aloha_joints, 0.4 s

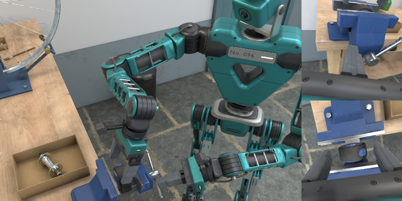R joints 78 42 -66 88 -121 103 82, 559 -290 143, 25 -25 -94, -70 -71 0, 86. L joints 35 0 -47 82 54 -33 151, 521 -178 70, 43 -87 -25, -90 -44 0, 0. Torso joints 216. Camera 1047 -21 841, -73 -26 -64, -33 94 -1
[0.603, 0.002, -0.813, 1.423, 0.944, -0.584, 2.639, 0.00, 1.365, 0.737, -1.154, 1.534, -2.109, 1.803, 1.432, 0.92, 0.216]

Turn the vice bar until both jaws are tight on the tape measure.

[0.576, 0.012, -0.928, 1.313, 1.044, -0.414, 2.537, 0.01, 1.402, 0.781, -1.165, 1.731, -2.164, 1.856, 1.475, 1.00, 0.217]
